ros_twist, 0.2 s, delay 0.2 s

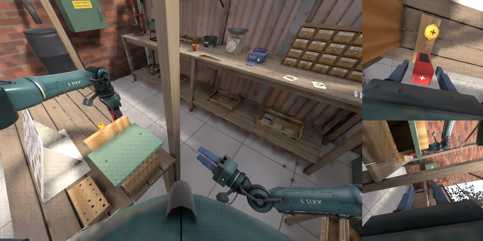R 371 -74 208, 69 73 -1, 0 1 100, 45. L 594 322 201, -1 0 -100, 65 76 0, 70. Base. Head 0 44. Camera 112 0 633, 72 0 -70, 0 -100 0

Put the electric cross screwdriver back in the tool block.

right_twist: {linear: {x: 0.000, y: 0.000, z: 0.000}, angular: {x: 0.00, y: 0.00, z: 0.00}}
right_gripper: {position: 0.045}
left_twist: {linear: {x: -0.040, y: 0.033, z: 0.144}, angular: {x: 0.00, y: 0.00, z: 0.00}}
left_gripper: {position: 0.070}
cmd_vel: {linear: {x: 0.000, y: 0.000}, angular: {z: 0.00}}
head: {pan: 0.00, tilt: 0.00}
